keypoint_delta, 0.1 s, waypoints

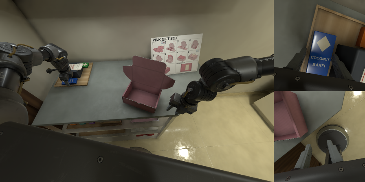R 191 506 235, -20 98 8, 90 21 -37, 40. L -548 619 548, -27 96 8, -11 -11 99, 66. Base. Head 11 54. Camera 650, 0 81 59, 100 0 0

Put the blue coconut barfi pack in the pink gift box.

R498501503501500499501500499 L499504506503504461496495535 B500500499 E499500
